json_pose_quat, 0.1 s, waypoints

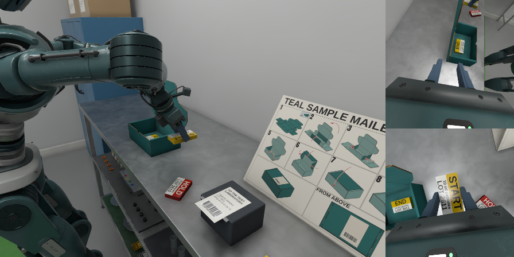R 467 -230 123, 46 -1 -89, -3 -100 -1, 49. L 522 192 189, 2 -74 -67, -100 -3 0, 36. Base. Camera 78 -884 474, 51 76 -40, 83 -56 -1
{"right": {"position": [0.467, -0.230, 0.123], "rotation": [0.001, 0.972, -0.016, 0.236], "gripper": 0.049}, "left": {"position": [0.522, 0.192, 0.189], "rotation": [0.284, 0.655, -0.636, 0.293], "gripper": 0.036}, "base": [0.000, 0.000, 0.000]}

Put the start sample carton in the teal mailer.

{"right": {"position": [0.459, -0.203, 0.121], "rotation": [0.002, 0.973, -0.001, 0.230], "gripper": 0.047}, "left": {"rotation": [0.282, 0.655, -0.637, 0.294]}}
